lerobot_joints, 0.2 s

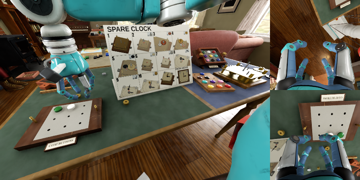R joints 72 27 -70 92 74 -89 56, 435 -53 87, 1 1 -100, 93 36 1, 34, tips 0 -24 123, 24 0 123, 0 24 123, -24 0 123. L joints 83 85 -55 116 -69 102 -36, 375 333 335, 0 0 -100, 0 -100 0, 61, tips 0 37 123, 37 0 123, 0 -37 123, -37 0 123. Torso joints 444. Base. Head -37 37. Camera 146 -52 271, 64 -48 -60, -60 -80 0
{"right_j1.pos": 72.0, "right_j2.pos": 27.0, "right_j3.pos": -70.3, "right_j4.pos": 92.2, "right_j5.pos": 74.4, "right_j6.pos": -89.0, "right_j7.pos": 56.3, "right_grip.pos": 27, "right_thumb_x.pos": 0.0, "right_thumb_y.pos": -23.7, "right_thumb_z.pos": 122.9, "right_index_x.pos": 23.6, "right_index_y.pos": 0.0, "right_index_z.pos": 122.8, "right_middle_x.pos": 0.0, "right_middle_y.pos": 23.9, "right_middle_z.pos": 122.9, "right_ring_x.pos": -23.6, "right_ring_y.pos": 0.0, "right_ring_z.pos": 122.6, "left_j1.pos": 83.0, "left_j2.pos": 84.6, "left_j3.pos": -54.7, "left_j4.pos": 116.3, "left_j5.pos": -68.7, "left_j6.pos": 102.5, "left_j7.pos": -35.7, "left_grip.pos": 49, "left_thumb_x.pos": 0.0, "left_thumb_y.pos": 37.3, "left_thumb_z.pos": 122.8, "left_index_x.pos": 37.4, "left_index_y.pos": 0.0, "left_index_z.pos": 123.1, "left_middle_x.pos": 0.0, "left_middle_y.pos": -37.4, "left_middle_z.pos": 123.1, "left_ring_x.pos": -37.4, "left_ring_y.pos": 0.0, "left_ring_z.pos": 123.1, "t1.pos": 444.1, "forward.pos": 0.0, "left.pos": 0.0, "turn_left.pos": 0.0, "pan.pos": -36.9, "tilt.pos": 37.0}

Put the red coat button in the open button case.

{"right_j1.pos": 68.4, "right_j2.pos": 35.3, "right_j3.pos": -69.7, "right_j4.pos": 103.7, "right_j5.pos": 74.2, "right_j6.pos": -89.9, "right_j7.pos": 59.8, "right_grip.pos": 27, "right_thumb_x.pos": 0.0, "right_thumb_y.pos": -23.8, "right_thumb_z.pos": 122.9, "right_index_x.pos": 23.5, "right_index_y.pos": 0.0, "right_index_z.pos": 122.8, "right_middle_x.pos": 0.0, "right_middle_y.pos": 23.4, "right_middle_z.pos": 122.8, "right_ring_x.pos": -23.7, "right_ring_y.pos": 0.0, "right_ring_z.pos": 122.6, "left_j1.pos": 83.1, "left_j2.pos": 84.6, "left_j3.pos": -54.6, "left_j4.pos": 116.3, "left_j5.pos": -68.7, "left_j6.pos": 102.5, "left_j7.pos": -35.7, "left_grip.pos": 49, "left_thumb_x.pos": 0.0, "left_thumb_y.pos": 37.2, "left_thumb_z.pos": 122.6, "left_index_x.pos": 37.8, "left_index_y.pos": 0.0, "left_index_z.pos": 123.1, "left_middle_x.pos": 0.0, "left_middle_y.pos": -38.0, "left_middle_z.pos": 123.1, "left_ring_x.pos": -37.8, "left_ring_y.pos": 0.0, "left_ring_z.pos": 123.1, "t1.pos": 444.1, "forward.pos": 0.0, "left.pos": 0.0, "turn_left.pos": 0.0, "pan.pos": -36.8, "tilt.pos": 37.0}
